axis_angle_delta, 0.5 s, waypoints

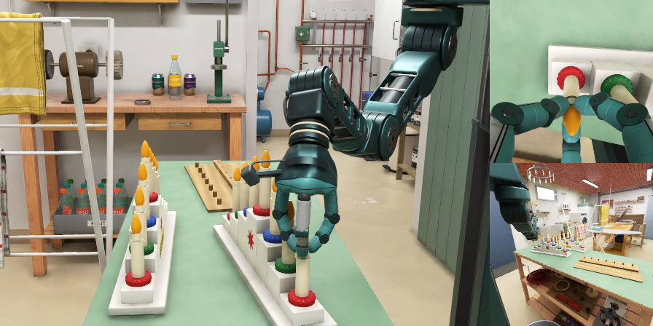R 347 545 138, 1 -1 -100, -5 -100 1, 8, tips 0 -11 151, 10 6 151, -12 7 151. Base. Camera 343 1350 479, 11 -96 -25, -99 -12 1

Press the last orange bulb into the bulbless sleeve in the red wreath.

position: 0.0 0.1 1.6; rotation: -0.65 0.69 -0.32 0.1; gripper: 1.4; thumb: 0.0 -0.4 0.0; index: 0.2 0.1 0.0; middle: -0.2 0.1 0.0
base: 0.0 0.0 0.0
